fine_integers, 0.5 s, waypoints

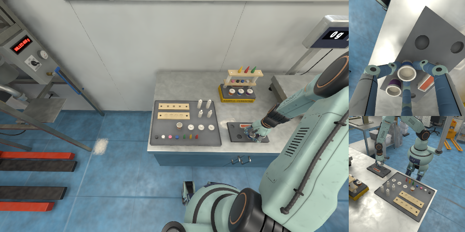R 360 -265 45, -2 0 -100, 100 2 -2, 30, tips 0 -23 146, 20 11 146, -20 11 146. Base. Camera 40 212 781, 52 2 -85, 3 -100 0
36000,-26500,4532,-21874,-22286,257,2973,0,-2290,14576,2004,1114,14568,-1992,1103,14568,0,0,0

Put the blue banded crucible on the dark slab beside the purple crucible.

36006,-26484,4274,-21878,-22290,252,3446,0,-2642,14588,2280,1265,14581,-2265,1259,14580,22,-4,5
